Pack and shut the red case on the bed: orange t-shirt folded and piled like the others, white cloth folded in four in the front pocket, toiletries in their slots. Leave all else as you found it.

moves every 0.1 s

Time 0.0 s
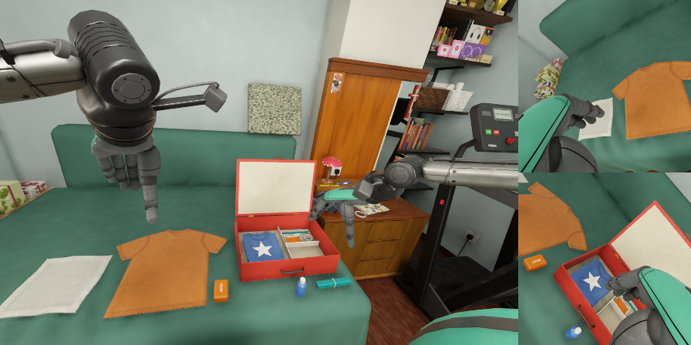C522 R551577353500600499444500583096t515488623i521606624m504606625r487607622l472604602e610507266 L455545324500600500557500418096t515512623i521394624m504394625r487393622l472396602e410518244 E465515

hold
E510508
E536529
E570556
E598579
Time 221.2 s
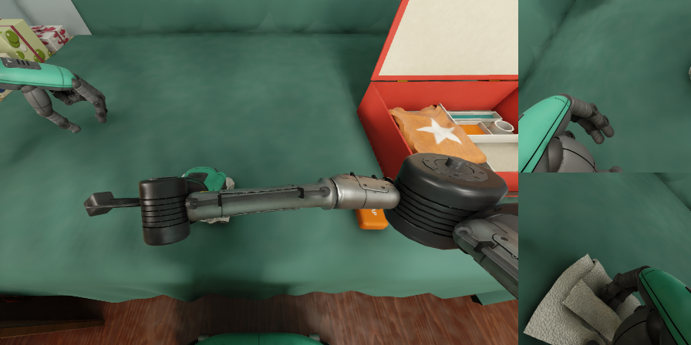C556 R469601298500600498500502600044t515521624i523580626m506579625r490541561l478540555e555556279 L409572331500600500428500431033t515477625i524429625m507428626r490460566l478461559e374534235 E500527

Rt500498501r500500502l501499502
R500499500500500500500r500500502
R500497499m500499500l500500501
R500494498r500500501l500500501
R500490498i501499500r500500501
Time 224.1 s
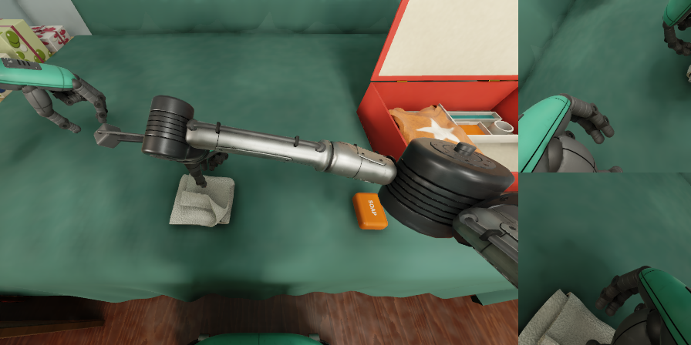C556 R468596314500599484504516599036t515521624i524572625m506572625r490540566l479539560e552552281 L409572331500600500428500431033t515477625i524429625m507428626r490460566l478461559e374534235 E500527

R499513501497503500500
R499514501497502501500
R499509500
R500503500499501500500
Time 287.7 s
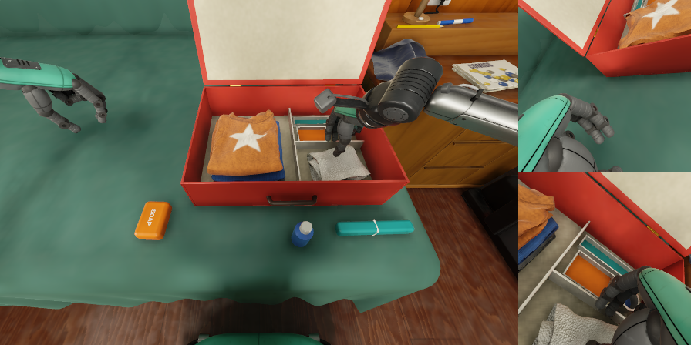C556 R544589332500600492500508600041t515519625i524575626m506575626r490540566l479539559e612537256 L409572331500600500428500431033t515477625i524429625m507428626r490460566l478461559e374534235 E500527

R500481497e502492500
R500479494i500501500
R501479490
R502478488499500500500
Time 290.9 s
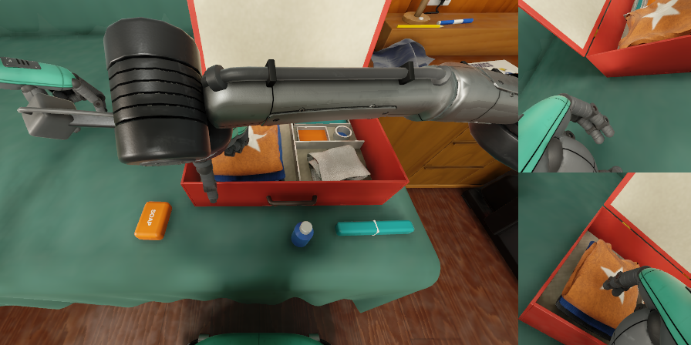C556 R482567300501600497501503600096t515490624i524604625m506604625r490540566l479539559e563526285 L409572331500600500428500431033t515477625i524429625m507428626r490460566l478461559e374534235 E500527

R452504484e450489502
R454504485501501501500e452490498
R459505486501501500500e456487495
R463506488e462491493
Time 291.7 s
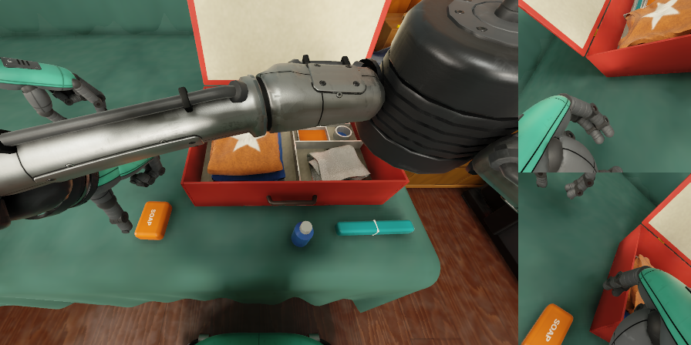C556 R449574290501600499503501600096t515490624i524604625m506604625r490540566l479539559e531521282 L409572331500600500428500431033t515477625i524429625m507428626r490460566l478461559e374534235 E500527

R487527496e487519496
R489532497e490527496
R492533498e493534495
R494530499e496535494
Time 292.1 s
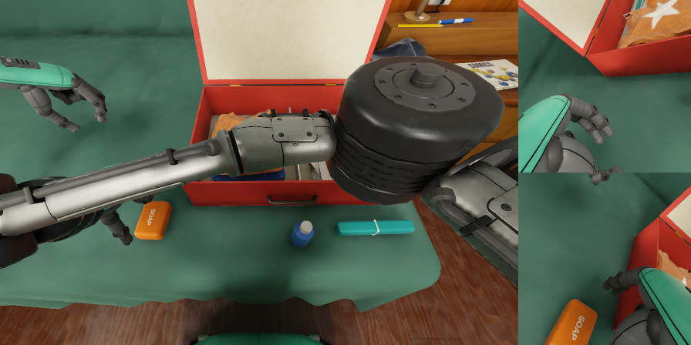C556 R444586288501600499503501600096t515490624i524604625m506604625r490540566l479539559e527531280 L409572331500600500428500431033t515477625i524429625m507428626r490460566l478461559e374534235 E500527

R497518499e498523496
hold
hold
hold
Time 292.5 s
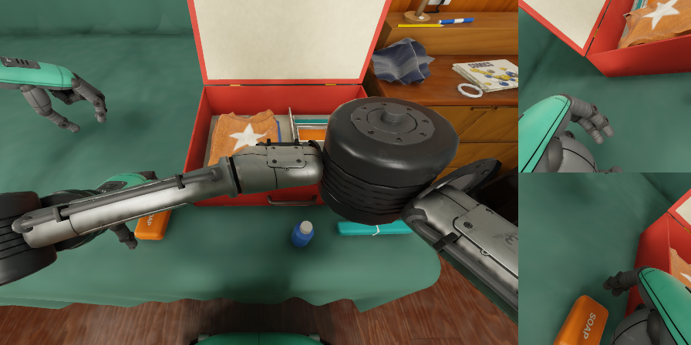C556 R443591288501600499503501600096t515490624i524604625m506604625r490540566l479539559e526537279 L409572331500600500428500431033t515477625i524429625m507428626r490460566l478461559e374534235 E500527

R500503500t500502500i500498500m500498500
R501508500e501510498
R501511500501500500500t500501500e502515497
R501512501e502515497
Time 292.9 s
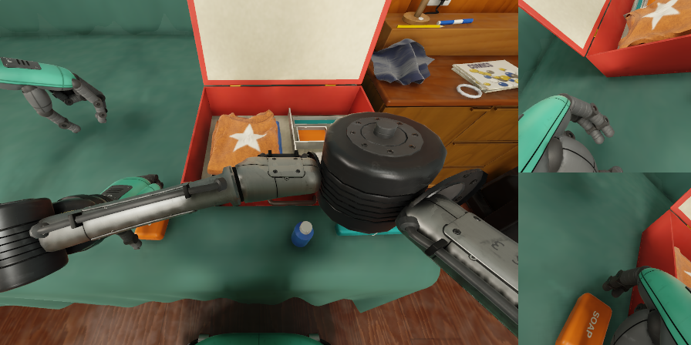C556 R443595288500600500503500600096t515492624i524602625m506603625r490540566l479539559e526541278 L409572331500600500428500431033t515477625i524429625m507428626r490460566l478461559e374534235 E500527

R500512501e501513498
R500512500500500501500e502513497
R501511500e502512497
R501509500e502510497
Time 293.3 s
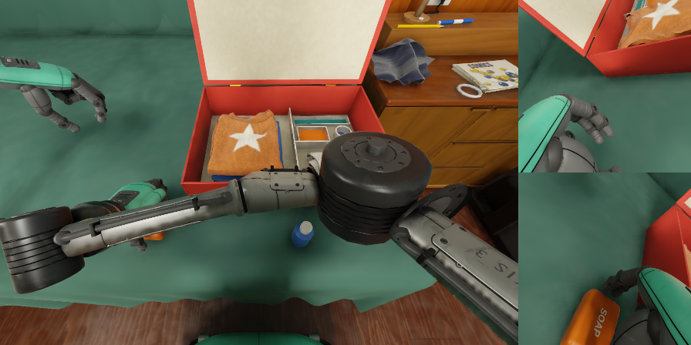C556 R443599289500600500503500600096t515491624i524602625m506603625r490540566l479539559e527546277 L409572331500600500428500431033t515477625i524429625m507428626r490460566l478461559e374534235 E500527

Re501507498
R500502500501500500500
hold
hold
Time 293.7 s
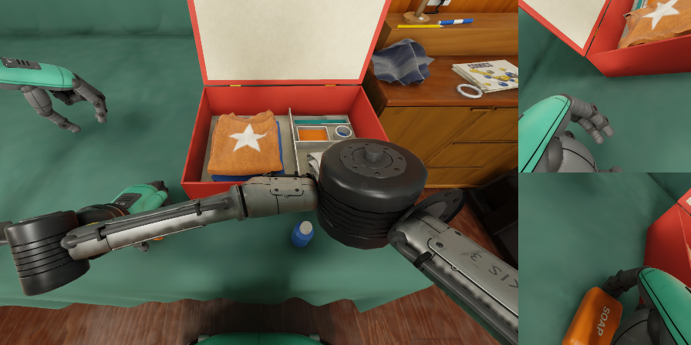C556 R443601289500600501503499600096t515491624i524602625m506603625r490540566l479539559e527548277 L409572331500600500428500431033t515477625i524429625m507428626r490460566l478461559e374534235 E500527

R500499500t500505501i500495501m500497500
Rt500511501i500489501m500491500
Rt500512500i500488500m500488500
Rt500504500i500499500m500499500
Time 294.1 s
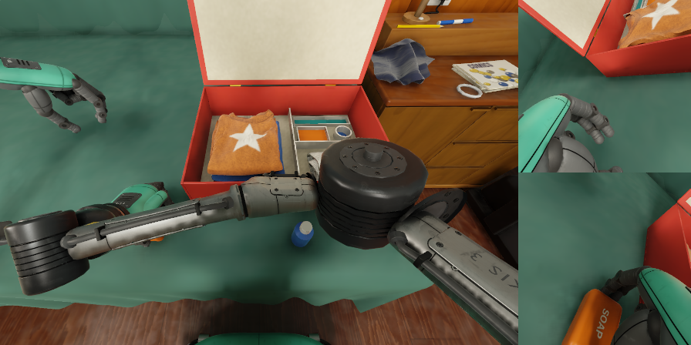C556 R443601289500600501503499600078t515501625i524593625m506594625r490540566l479539559e527548277 L409572331500600500428500431033t515477625i524429625m507428626r490460566l478461559e374534235 E500527

Rt500508501i500497501m500498501r500500498l500500498
Rt500514501i499494501m500496500r500500497l501500497
Rm500494500r500500497
Rt501513500i499492500m500493499r500500497l501501497
Ri500492500r500500497
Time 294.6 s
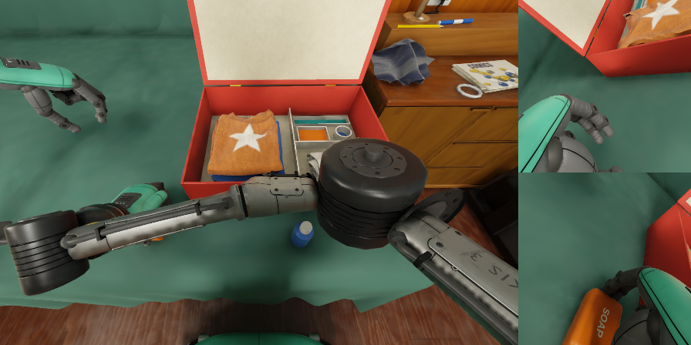C556 R443601289500600501503499600076t515503625i523593626m506594625r490540563l479539557e527548277 L409572331500600500428500431033t515477625i524429625m507428626r490460566l478461559e374534235 E500527

Rt501513500m500494500r500500497l500500498
Rr500500497l500500498
hold
Rr500501498l500501498
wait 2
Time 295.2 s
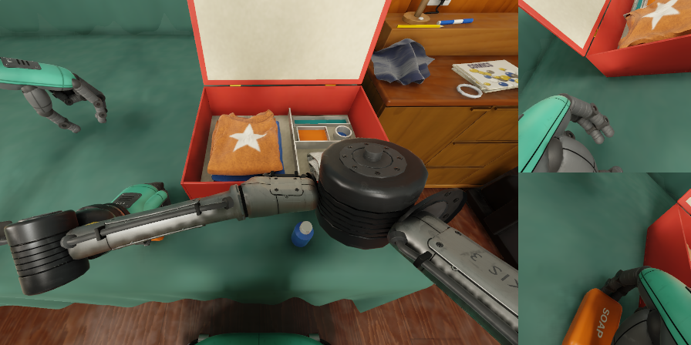C556 R443601289500600501503499600076t515503625i524593625m506593625r490541558l479541552e527548277 L409572331500600500428500431033t515477625i524429625m507428626r490460566l478461559e374534235 E500527

R500489500r499501499l500501499
R500479500
R501473500499500500500
R501472500r500501499
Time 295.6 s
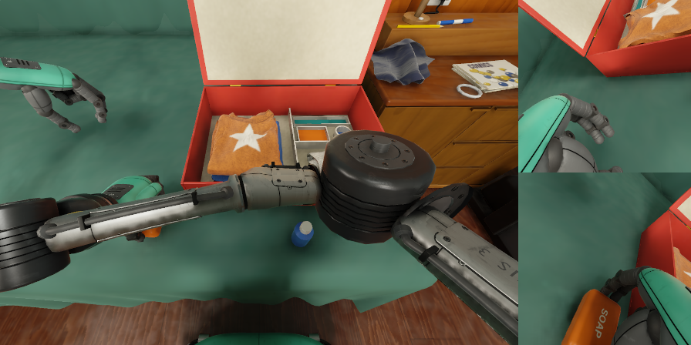C556 R443592289500600500503500600076t515503625i524593625m506593625r490541557l478542551e527546277 L409572331500600500428500431033t515477625i524429625m507428626r490460566l478461559e374534235 E500527

R501472500e499486504
R501471500e500479506
R503470502500499500500e502471507
R506469503e506465508
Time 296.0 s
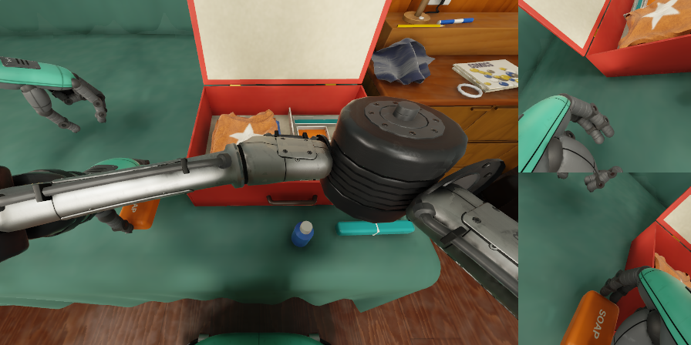C556 R444582289500600500502500600076t515503625i524593625m506593625r490542556l478542551e528537280 L409572331500600500428500431033t515477625i524429625m507428626r490460566l478461559e374534235 E500527

R512467506500498500500e513461509
R518468508500496500500e520460509
R522473511500495500500e526466508
R524480512500495500500e529479507
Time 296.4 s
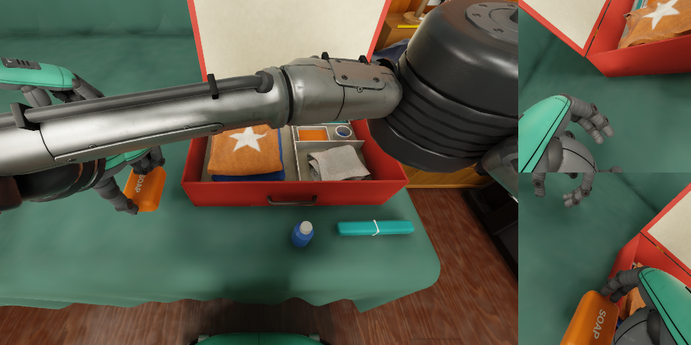C556 R451570293500600500498500600076t515503625i524593625m506593625r490542556l478542551e536522283 L409572331500600500428500431033t515477625i524429625m507428626r490460566l478461559e374534235 E500527

R524488513500494499500e530491506
R525494514500493499500e532497505
R526496515500491500500
R528496517500490500500
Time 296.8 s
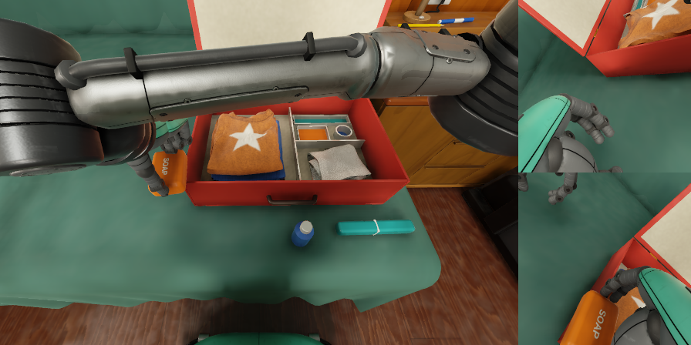C556 R461566298500600500487500599076t515503625i524593625m506593625r490542556l478542551e550519285 L409572331500600500428500431033t515477625i524429625m507428626r490460566l478461559e374534235 E500527

R529497518500489500500
R530498519500488500500
R531498520500486500500
R532497521500485500500
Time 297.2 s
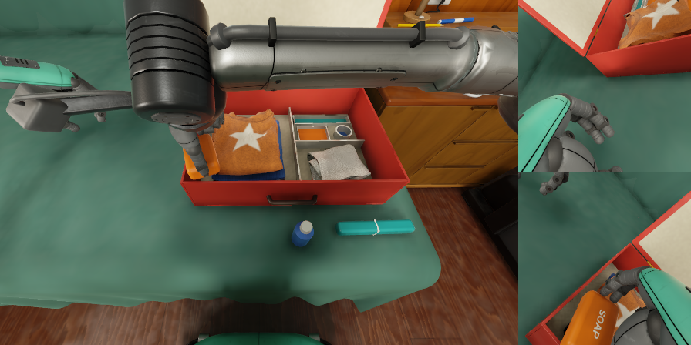C556 R475565307500600500467500594076t515503625i524593625m506593625r490542556l478542551e567521284 L409572331500600500428500431033t515477625i524429625m507428626r490460566l478461559e374534235 E500527

R533497521500484500500
R533498521500484500500
R533499521500484500500
R533498522500484500500
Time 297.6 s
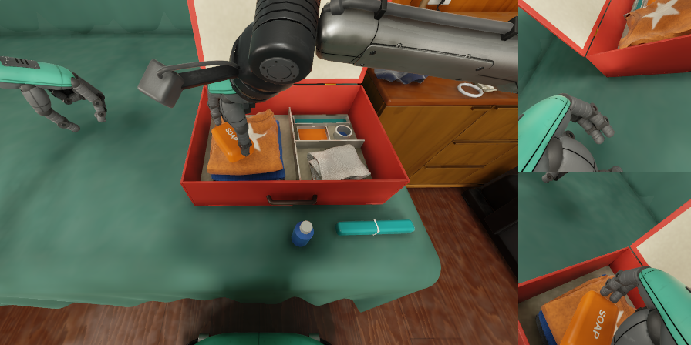C556 R489564316500600500446500584076t515503625i524593625m506593625r490542556l478542551e584524279 L409572331500600500428500431033t515477625i524429625m507428626r490460566l478461559e374534235 E500527

R532498521500484500500
R531499520500484500500
R529499520501484500500
R528499519501485500500
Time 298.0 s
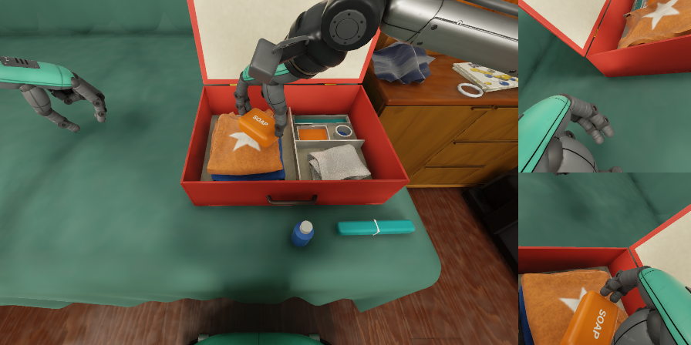C556 R500564324500600500430500571076t515503625i524593625m506593625r490542556l478542551e595526273 L409572331500600500428500431033t515477625i524429625m507428626r490460566l478461559e374534235 E500527

R527500518500485500500
R527500518500485500500e509502493
R527502518500485500500e507502494
R526502518501485500500
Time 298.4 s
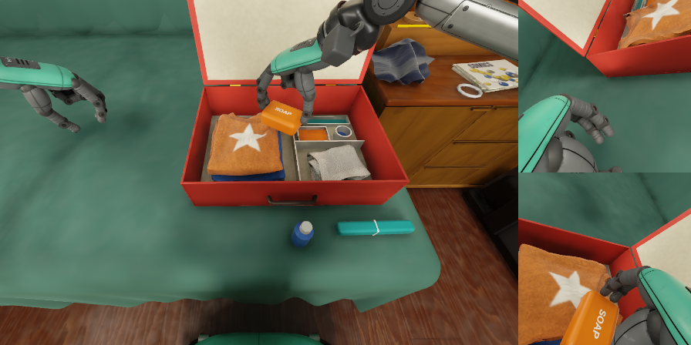C556 R512565332500600500416500555076t515503625i524593625m506593625r490542556l478542551e599528270 L409572331500600500428500431033t515477625i524429625m507428626r490460566l478461559e374534235 E500527

R525505517500484500500
R525506517500484500500
R524506516501485500500
R522507515501486499500
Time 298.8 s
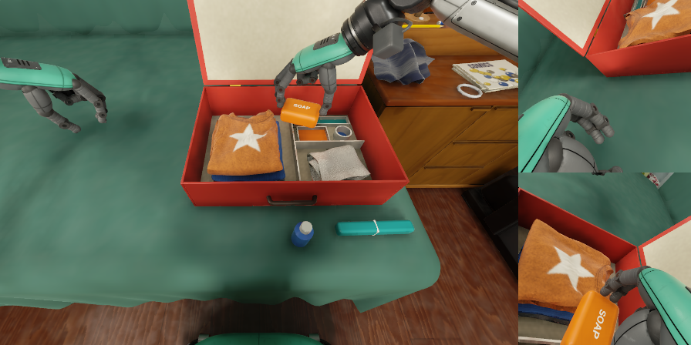C556 R523568340499600500405499532076t515503625i524593625m506593625r490542556l478542551e599531270 L409572331500600500428500431033t515477625i524429625m507428626r490460566l478461559e374534235 E500527

R520507515500487499500
R519509514500488500500
R518509512500489500500
R516509511501490499500
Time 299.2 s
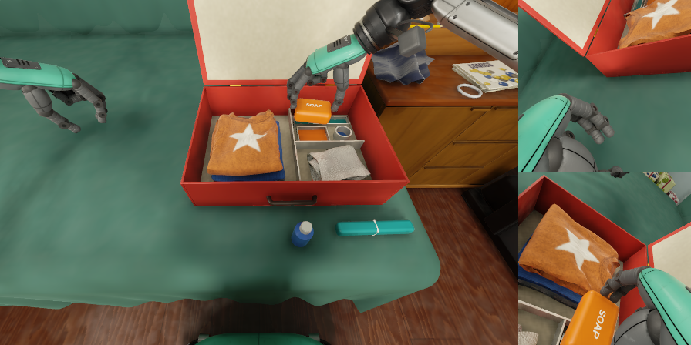C556 R531572346500600500401500515076t515503625i524593625m506593625r490542556l478542551e596533272 L409572331500600500428500431033t515477625i524429625m507428626r490460566l478461559e374534235 E500527

R513510510501491499500
R511511508500492500500
R509512507500494500500
R508515506500495499500
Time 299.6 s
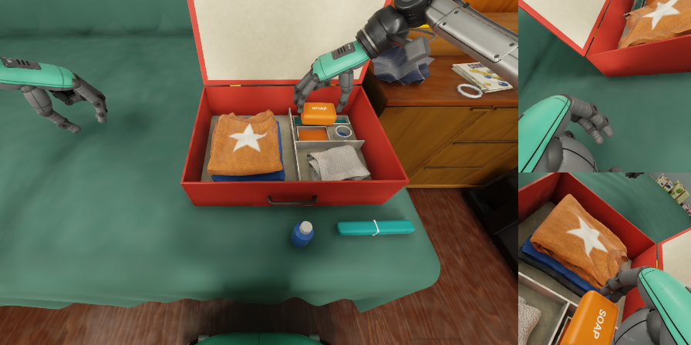C556 R535576349500600500400500506076t515503625i524593625m506593625r490542556l478542551e592535275 L409572331500600500428500431033t515477625i524429625m507428626r490460566l478461559e374534235 E500527

R506520505500496499500e493504504
R505524504500497500500e494506503
R505526504501497500500e494508502
R504524503
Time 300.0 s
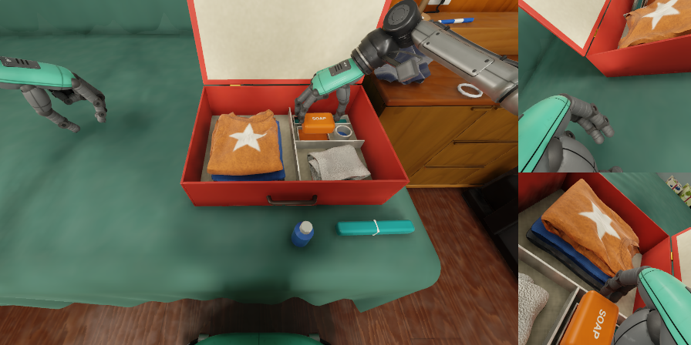C556 R538587351500600500400500500076t515503625i524593625m506593625r490542556l478542551e589537276 L409572331500600500428500431033t515477625i524429625m507428626r490460566l478461559e374534235 E500527

R502515502500499500500
hold
hold
hold
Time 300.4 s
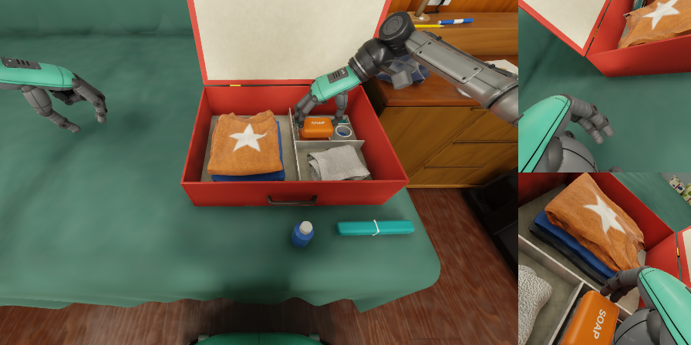C556 R538590351500600500400500499076t515503625i524593625m506593625r490542556l478542551e587539276 L409572331500600500428500431033t515477625i524429625m507428626r490460566l478461559e374534235 E500527

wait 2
R500500500
R500501502
R500503504500501500500
R500503504
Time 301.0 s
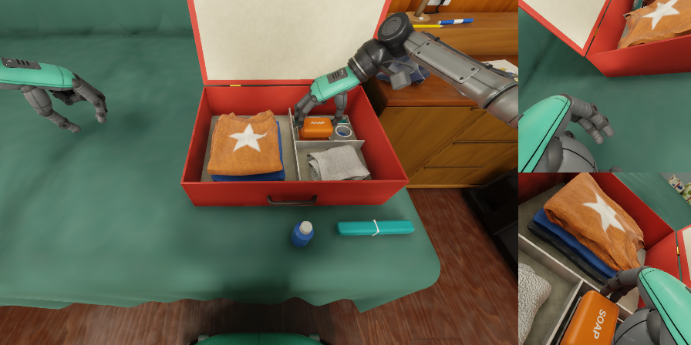C556 R538591352500600500400500500076t515503625i524593625m506593625r490542556l478542551e586539277 L409572331500600500428500431033t515477625i524429625m507428626r490460566l478461559e374534235 E500527

R500504503
R500504502500501500500
R500504502
R500504501
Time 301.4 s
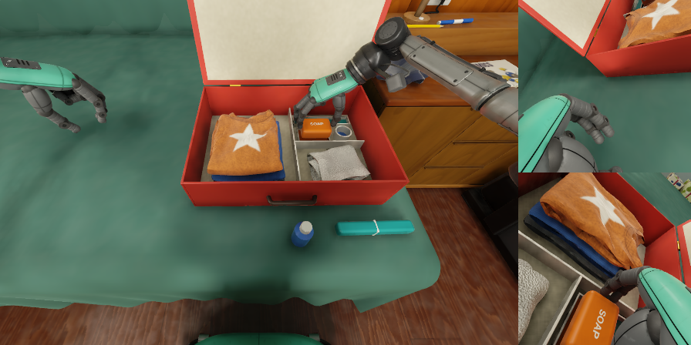C556 R538593353500600500400500501076t515503625i524593625m506593625r490542556l478542551e585540277 L409572331500600500428500431033t515477625i524429625m507428626r490460566l478461559e374534235 E500527

R499504500
R500504499
R500504499
R500503499
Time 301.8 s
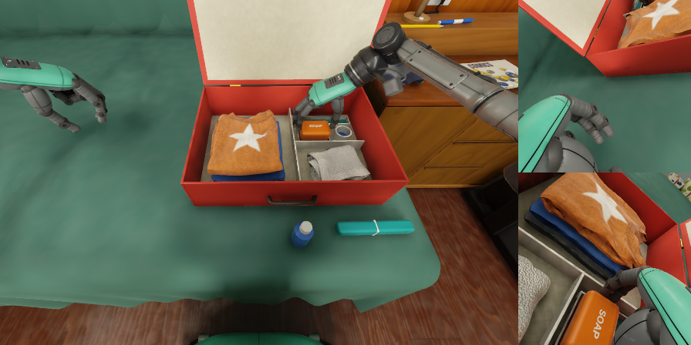C556 R538595354500600500400500501076t515503625i524593625m506593625r490542556l478542551e584541277 L409572331500600500428500431033t515477625i524429625m507428626r490460566l478461559e374534235 E500527

R500503500
R500503500
R500503500
R500502500
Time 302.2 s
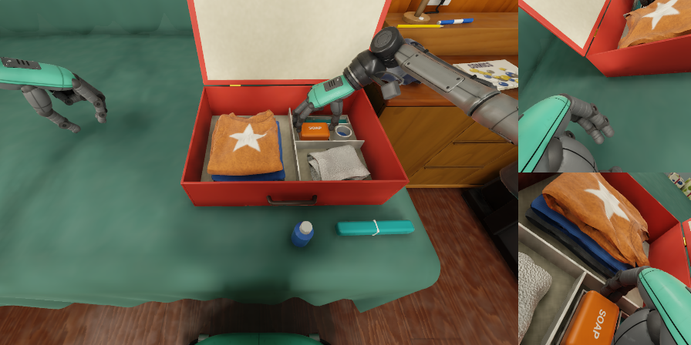C556 R538597354500600500400500501076t515503625i524593625m506593625r490542556l478542551e584542277 L409572331500600500428500431033t515477625i524429625m507428626r490460566l478461559e374534235 E500527

R500502500
R500502499
R500502499
R500502500
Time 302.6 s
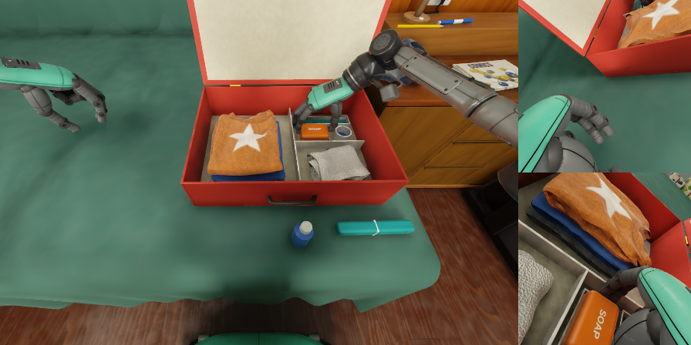C556 R538598354500600500400500501076t515503625i524593625m506593625r490542556l478542551e584542277 L409572331500600500428500431033t515477625i524429625m507428626r490460566l478461559e374534235 E500527

R500502500
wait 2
R501502500t502509501i499494501m500496500
R501501500t500503500i500498500m500499500
R502501499t500499500i500501500m500501500
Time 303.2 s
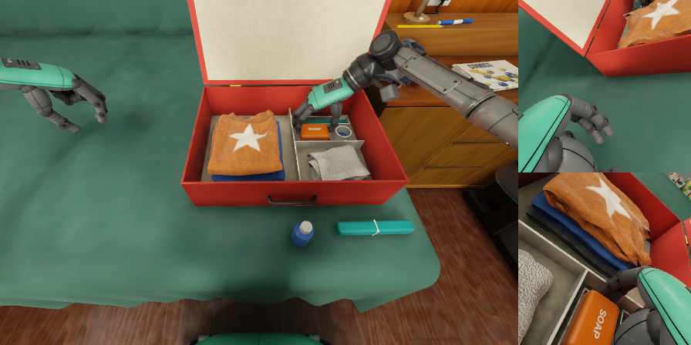C556 R538598354500600500400500501077t515502625i524593625m506594625r490542556l478542551e583542278 L409572331500600500428500431033t515477625i524429625m507428626r490460566l478461559e374534235 E500527

Rt500499500i500501500m500501500
Rt500498500i500502500m500502500
R500499500t500498500i500502500m500502500
R500496500t500497500i500502500m500503500
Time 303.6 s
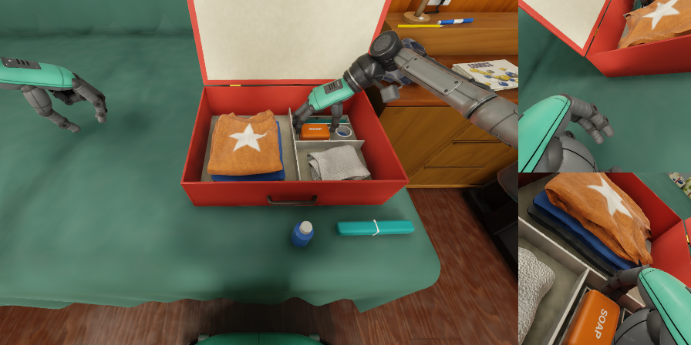C556 R538598353500600500400500501081t515500625i524596625m507596625r490542556l478542551e584542277 L409572331500600500428500431033t515477625i524429625m507428626r490460566l478461559e374534235 E500527

R500494500i500502500m500501500r500498503l500499503
R500490500t500498500r500498506
R500488500r500500505l501497504
R501491500r500500503l501498503
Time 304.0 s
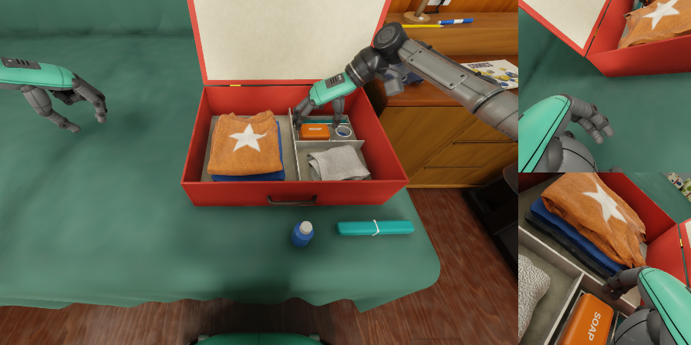C556 R538594354500600500400500501086t515497624i524598625m507597625r490541562l479539555e584541277 L409572331500600500428500431033t515477625i524429625m507428626r490460566l478461559e374534235 E500527

R501496499r500500502l501499503
Rr500500502
Rr500500502l500500502
R500498500t500502500i500496500m500497500r500500503l500500502
R500486499500501500500t500508500i500490500m500492500l500500502
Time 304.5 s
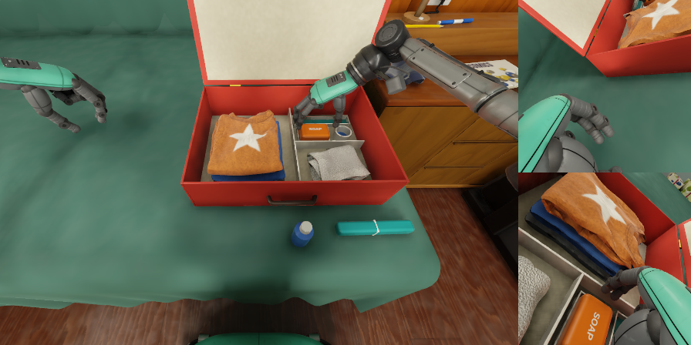C556 R539594354500600500400500501086t515497625i524597625m507597625r490540564l479539558e585541277 L409572331500600500428500431033t515477625i524429625m507428626r490460566l478461559e374534235 E500527

R500473497501502500500t500511500i500487500m500488500e512488497
R501468495501503500500t500511500i500487500m500488500
R502471494500505500500t500510500i500494500m500490500
R503476492499507501500t500503500i500495500m500495500
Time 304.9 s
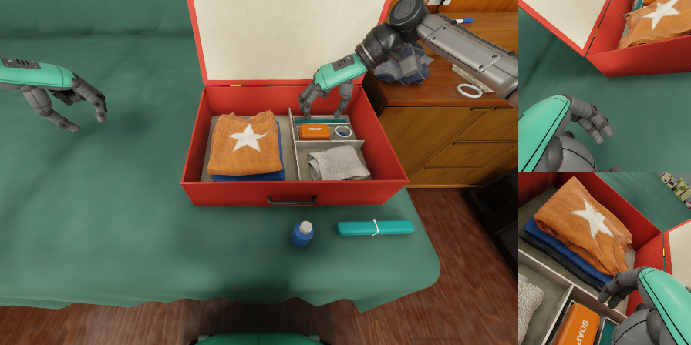C556 R539584352500600501400500504059t515509625i524582625m506584625r490540566l479539560e590536275 L409572331500600500428500431033t515477625i524429625m507428626r490460566l478461559e374534235 E500527

R505480490500510501500t500503500m500497500
R508483487500513500500t500499500i500499500m500499500
R511484485500516500500t501505499i499498500m500497499r500500499l500500499
R512486483500518500500t500501500i499500500m500499500r500499500l501500500
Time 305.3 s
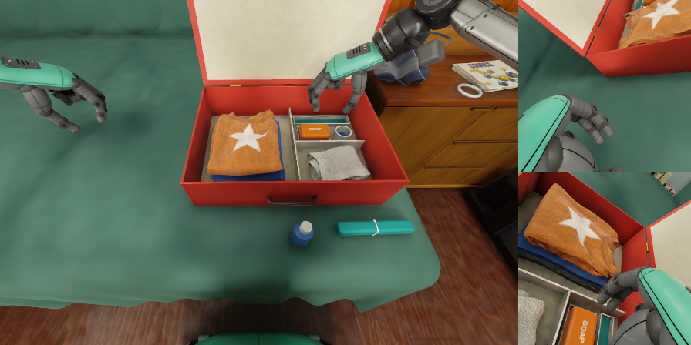C556 R542575347500600501403500524052t515513624i524579625m506579625r490540566l479539559e600534269 L409572331500600500428500431033t515477625i524429625m507428626r490460566l478461559e374534235 E500527

R513488481500519500500t500503500i500498500m500498500r500499500e529492474
R513491481499519501500t499500500i500501500m500501500e526491474
R512494481499518501500t500501500m500501500
R511496482500517500500t500499500i500501500r500501500
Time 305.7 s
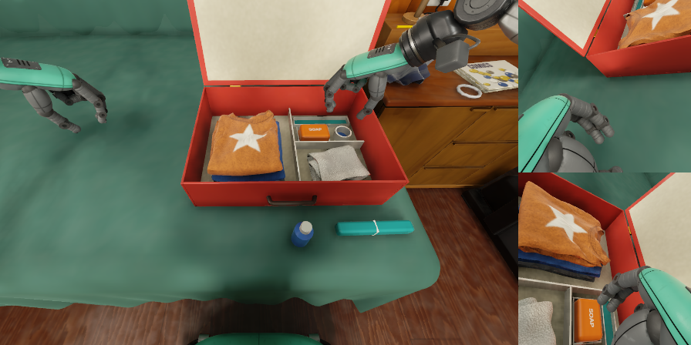C556 R547571339500600500413500549049t515515624i523579625m506579625r490540566l479539559e611531258 L409572331500600500428500431033t515477625i524429625m507428626r490460566l478461559e374534235 E500527

R510498482500517500500
R509498482500517501500
R509498482500517501500
R509498482500516500500
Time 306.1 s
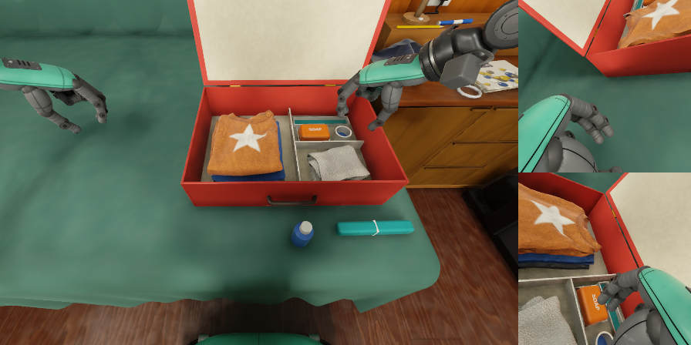C556 R551570332499600501428499569050t515514624i523579625m506579625r490540566l479539560e618530248 L409572331500600500428500431033t515477625i524429625m507428626r490460566l478461559e374534235 E500527

R509498483500515500500
R508499484500515501500
R507499484500515501500
R507499485501513500500
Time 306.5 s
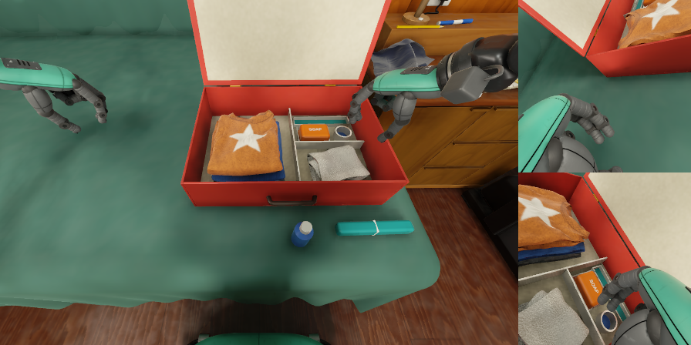C556 R555570325499600502445498584050t515514624i523579625m506579625r490540566l479539560e622528239 L409572331500600500428500431033t515477625i524429625m507428626r490460566l478461559e374534235 E500527

R506499486501512500500
R506499487500511500500
R505500489500510500500
R503500493500506500500
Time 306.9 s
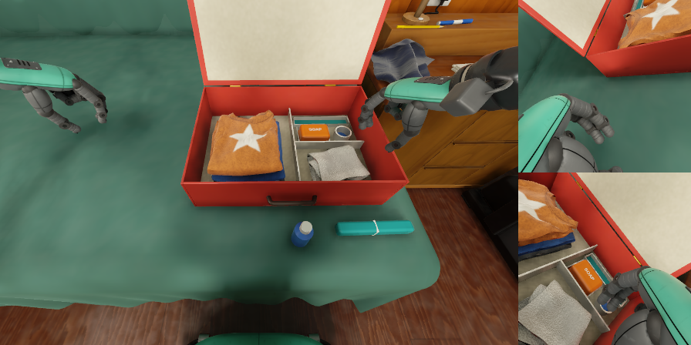C556 R557570320499600503458497591050t515514624i523579625m506579625r490540566l479539560e625527233 L409572331500600500428500431033t515477625i524429625m507428626r490460566l478461559e374534235 E500527

hold
hold
hold
R500500500 L500498500
R500501500e499496501 L500495500
